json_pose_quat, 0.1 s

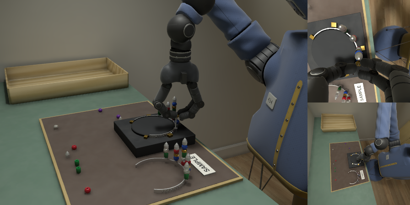R 501 9 859, 0 0 -100, -100 2 0, 2, tips 0 -15 158, 15 12 160, -15 9 159. Base. Camera 767 856 1262, -20 -91 -37, -98 22 0
{"arm": {"position": [0.501, 0.009, 0.859], "rotation": [0.000, -0.699, 0.715, 0.002], "gripper": 0.002, "thumb": [0.000, -0.015, 0.158], "index": [0.015, 0.012, 0.160], "middle": [-0.015, 0.009, 0.159]}, "base": [0.000, 0.000, 0.000]}

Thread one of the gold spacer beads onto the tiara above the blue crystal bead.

{"arm": {"position": [0.501, 0.010, 0.851], "rotation": [0.001, -0.699, 0.715, 0.002], "gripper": 0.000, "thumb": [0.000, -0.013, 0.157], "index": [0.015, 0.010, 0.159]}}
